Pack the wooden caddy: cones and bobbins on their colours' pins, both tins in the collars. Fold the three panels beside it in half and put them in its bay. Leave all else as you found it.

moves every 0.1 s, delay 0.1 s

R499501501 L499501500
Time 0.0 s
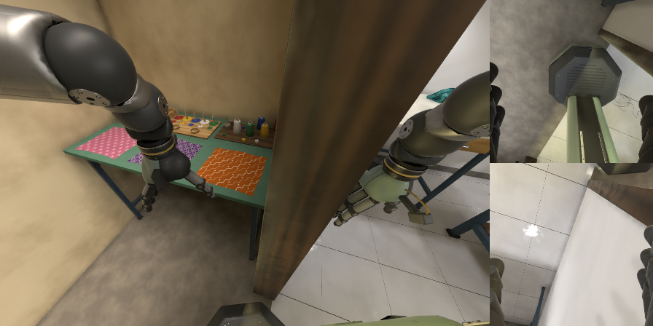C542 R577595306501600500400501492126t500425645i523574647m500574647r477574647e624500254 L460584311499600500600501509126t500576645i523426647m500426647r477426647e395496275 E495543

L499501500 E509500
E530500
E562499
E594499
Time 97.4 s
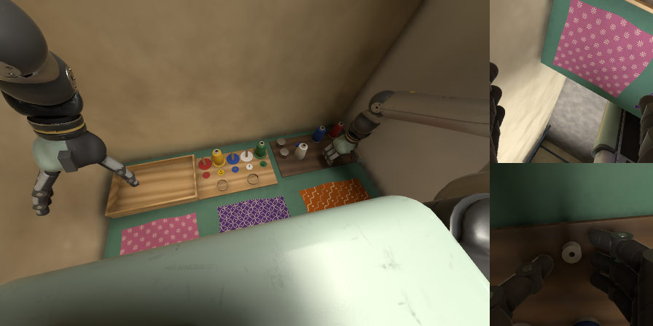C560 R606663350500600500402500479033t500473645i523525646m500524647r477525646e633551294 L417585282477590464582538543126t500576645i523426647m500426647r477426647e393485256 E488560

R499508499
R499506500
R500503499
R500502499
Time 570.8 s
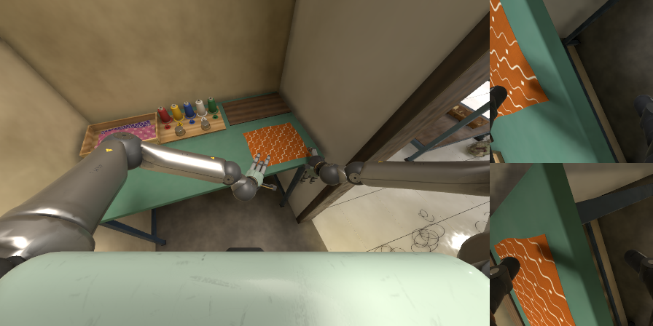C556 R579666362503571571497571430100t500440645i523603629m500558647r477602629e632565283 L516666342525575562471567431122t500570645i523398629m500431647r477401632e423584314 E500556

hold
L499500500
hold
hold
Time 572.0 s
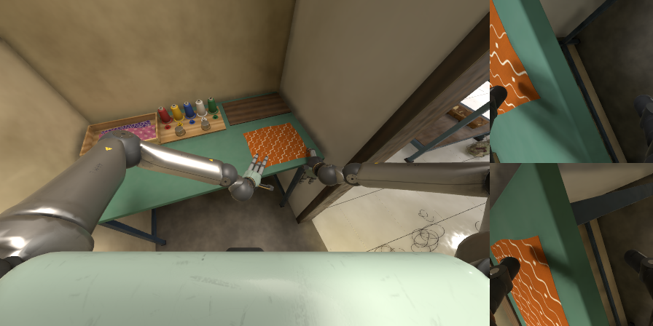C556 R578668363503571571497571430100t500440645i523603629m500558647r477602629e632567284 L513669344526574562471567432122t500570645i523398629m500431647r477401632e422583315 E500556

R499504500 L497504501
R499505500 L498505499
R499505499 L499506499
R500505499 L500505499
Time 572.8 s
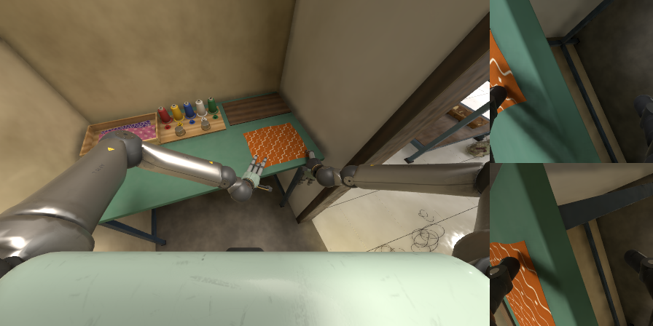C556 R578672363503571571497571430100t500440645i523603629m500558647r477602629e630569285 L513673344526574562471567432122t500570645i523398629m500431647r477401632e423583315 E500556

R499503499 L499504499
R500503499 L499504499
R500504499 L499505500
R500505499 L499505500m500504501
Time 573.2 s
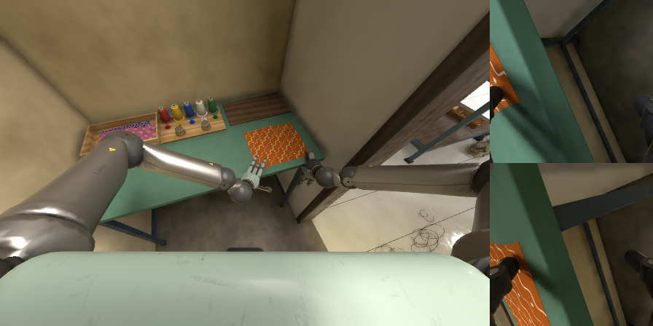C556 R578673363503570571497571430101t500440645i523603629m500558647r477602629e630569286 L513674344526574562472567432125t500570645i523398629m500428645r477401632e423583315 E500556

R500500500 L500500500500500500500m500505502
Lm500507503
Rt500503500 Lm500507502
Rt500502500 Lm500506502
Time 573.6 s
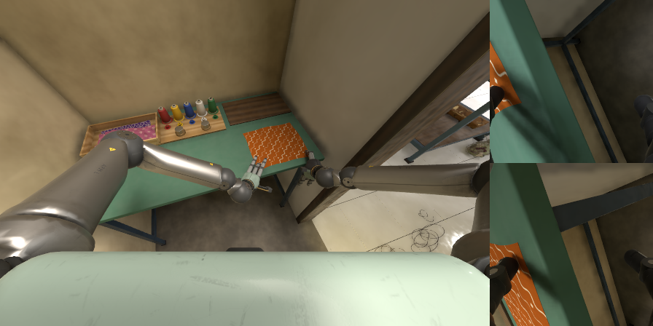C556 R578673363503570571497571430101t500439645i523603629m500558647r477602629e630569285 L513674344526573563472568432124t500571645i523398629m500429646r477401632e423583315 E500556

Lm500506502
Lm500506502
Lm500507502
R500501498 L499502499499500500500
R500502497 L499502498498500501500
R500502496499500500500 L500502496m500508503
R501502494t500502501 L501503494
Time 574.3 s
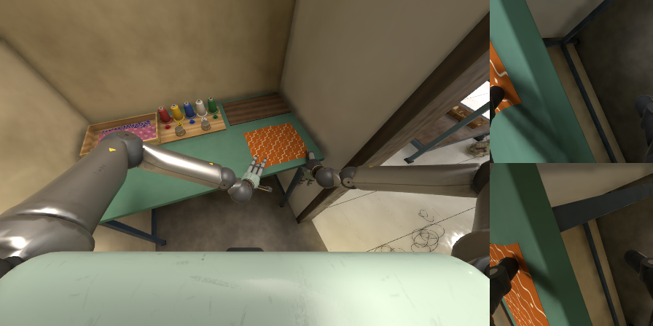C556 R578673363503570571497571430101t500439645i523603629m500558647r477602629e630569285 L513673344526574562471567432124t500571645i523398629m500429646r477401632e423583315 E500556

R502501493t500503501 L501503492m500509503
R502501492t500504501e504504492 L502502490m500511503
R502501491t500505501e505505490 L502502490
R502501491e505503491 L502502490m500512503
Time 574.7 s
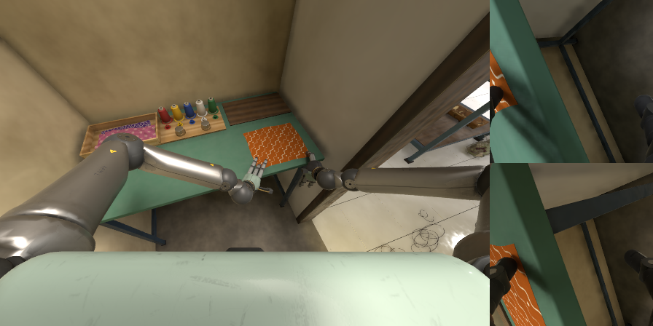C556 R579673361503571570497570429103t500438645i523603629m500558647r477602629e631570283 L513674342525574562472567431125t500571645i523398629m500428646r477401632e424585314 E500556

R502501491t500506501 L502502490m500512503
R503501491t500506501 L502502490499501500500m500513503
R503501491t500506501 L502502490
R502502491t500507501 L502503490m500513503
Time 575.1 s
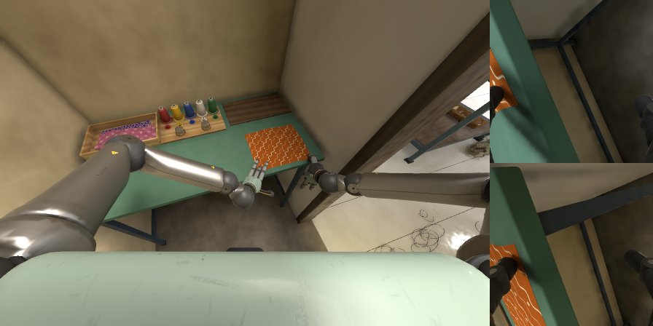C556 R580673357503571570497570429102t500438645i523603629m500558647r477602629e633570280 L514673339526574562472567431124t500571645i523398629m500429646r477401632e424586314 E500556

R502502491 L503503490
R503502491 L503503489m500514503
R503502491t500507501 L502503489m500514504
R502502491 L502503490e503503499
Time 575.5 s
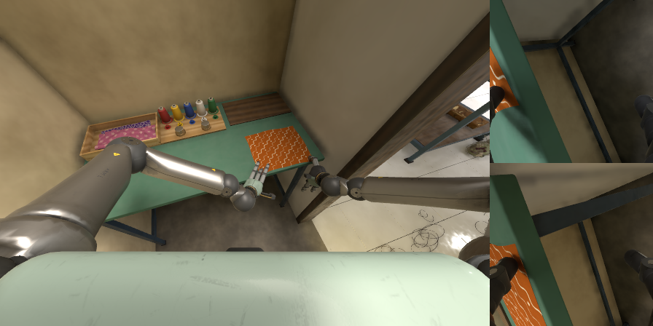C556 R581673354503571571497571429102t500439645i523603629m500558647r477602629e635570278 L515673336526574562472567431124t500571645i523398629m500429646r477401632e425587313 E500556

R502502491t500508501 L502503490m500515504e503503499
R502502492 L502502491m500516504e502504498
R502502494 L502502493m500516504e502504498
R501502495t500508501 L501503494m500516504e501503499
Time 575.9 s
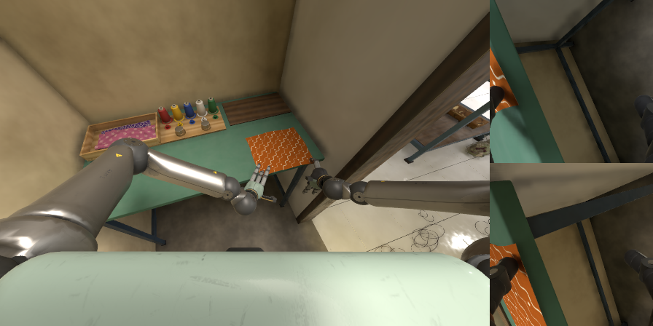C556 R582673351503571571497571429101t500439645i523603629m500558647r477602629e636570276 L516673333526574562472567431124t500571645i523398629m500429646r477401632e425588313 E500556

Lm500516504e501503498
Rt500508501
L500503497m500517504
hold
Rt500508501
R501501497 L500502496m500518504
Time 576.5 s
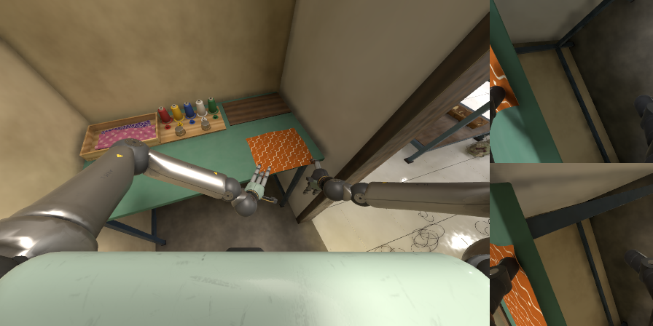C556 R582673351503571571497571429101t500440645i523603629m500558647r477602629e636570275 L517673332526574562472567431123t500571645i523398629m500430646r477401632e426588313 E500556

R502500496 L500501496499501501500t500498500m500509502r500497497
R502499496 L500500496t500496501m500508502
R501499497t500502500m500498500 L500499497t500492502i500505504m500513503r500499500
R500499499t500501500m500495501 L500499498t500498500i500499500m500499500r500496496
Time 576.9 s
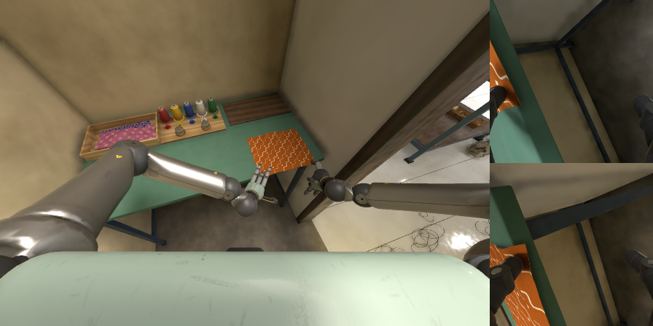C556 R583672350503571570497570429096t500444645i523603629m500558647r477602629e636569274 L517673332526575561471567431119t500568645i523398629m500432647r477401633e425589313 E500556

R499499501t500504500i500497502m500488501r500496504 L501499500t500500501i500499499m500503501r500496497
R499498502t500499500i500500499m500499500r500501500 L501499501t500496501i500501501m500511502r500501500
R500498502t500501499i500501499m500499499 L501499502t500499499i500499499m500502499r500498499
R500498501t500501500i500501499m500497500r500501499 L500499501t500497499m500502499
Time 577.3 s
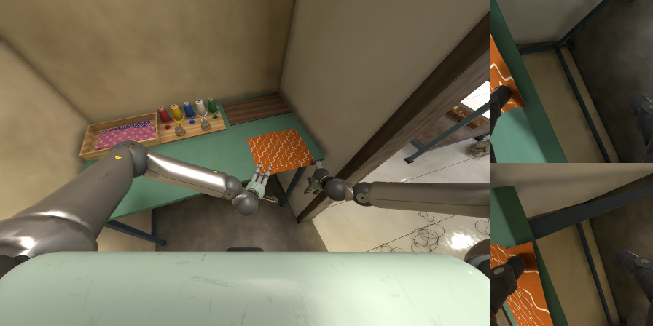C556 R583671350503571570497570429089t500445645i523601630m500552647r477602630e637569274 L517672332526575561471566431111t500565646i523399631m500436648r477400631e425590312 E500556

R499498501t500506500i500497503m500488500r500498502 L500499501t500498499m500504499
R499498501t500501500i500501500m500499500r500501499 L500498501i500499499
R499499502t500504500i500501499m500499500 L500498501t500496500m500505500
R500499501t500499500m500500499 L500499501t500497500m500505500
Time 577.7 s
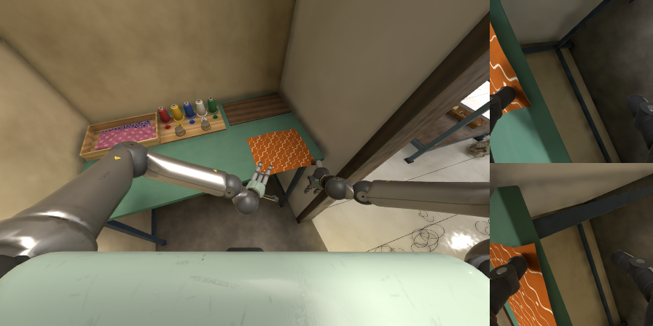C556 R583671351503571570497570429081t500448645i523602630m500547647r477601631e637569274 L517671333526575561471566431105t500562645i523398629m500440647r477397629e425590312 E500556

R499499501t500503500i500499501m500492499r500501499 L501499502t500496500m500505500
R499498501t500501500i500502498m500500499r500502498 L501499502t500493500m500505500
Rt500504500m500498500 L500499501t500491500m500505500
R500499501t500505500i500503497 L500499501t500492500m500505500
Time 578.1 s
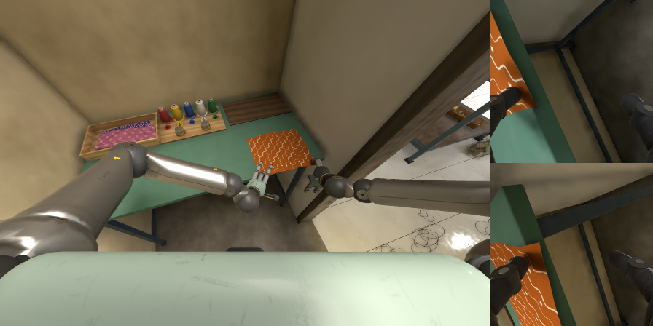C556 R583670352503571570497570429077t500449645i523600632m500544646r477600631e637568274 L518670334526575561471566431094t500557645i523398629m500446647r477397629e425590312 E500556

R500499501m500497501 L500498501t500492500m500505500e501497502
R500499501t500504500 L500499501m500505500
R500499501t500503500m500496500 L500499502t500494499m500505500
R499498501t500503500 L500499502m500505500
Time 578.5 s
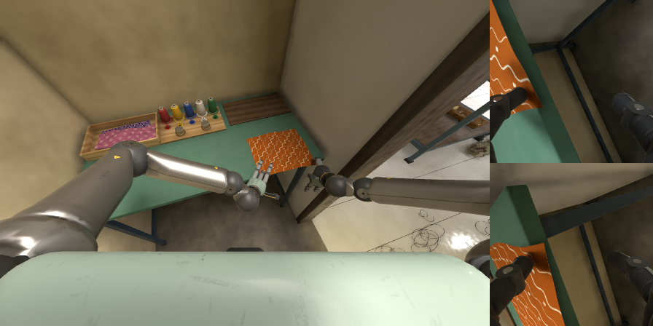C556 R583669352503571570497570429070t500454645i523599632m500541647r477600631e637568274 L518669335526575561471566431080t500549645i523398629m500451646r477397629e425589312 E500556

Rt500503500m500496500 L500499501t500499500m500505500
R499499501t500504500m500497500 L500499501t500499500m500505500
R500498501t500504500m500495500 L500498501t500497500m500505500
R500498501t500504500 L501498501t500497500m500505500
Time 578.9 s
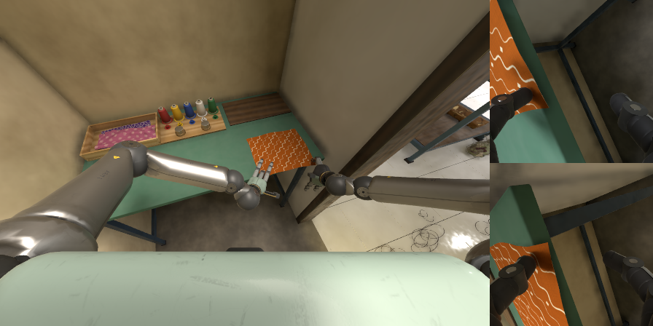C556 R583669353503571570497570429063t500457645i523599632m500537647r477600631e637568274 L518668336525575561471566431073t500547645i523398629m500456646r477397629e425590312 E500556

R499498501t500505500m500495500 L501499501t500496500m500505500
R499499501t500505500m500497500 L500499502t500495500m500505500
R499499501t500505500m500496500 L500499502t500494500m500505500
R500498501t500505500 L500499501m500505500
